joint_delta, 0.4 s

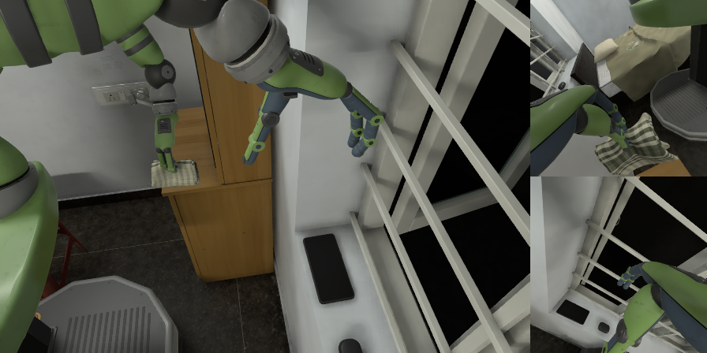R joints -27 23 -8 78 -32 52 28, 695 -133 1280, 0 0 -100, 100 0 0, 118, tips 15 -28 141, 23 110 144, 6 110 144. L joints 35 32 13 125 16 32 -128, 433 289 851, 0 0 -100, 2 100 0, 5, tips 13 -25 147, 22 -43 144, 6 -46 143. Torso joints 507. Camera 606 -461 1620, 8 65 -76, 99 -15 -3

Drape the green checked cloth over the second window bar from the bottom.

L406466513540576385595495t502482499i497511494m499506497
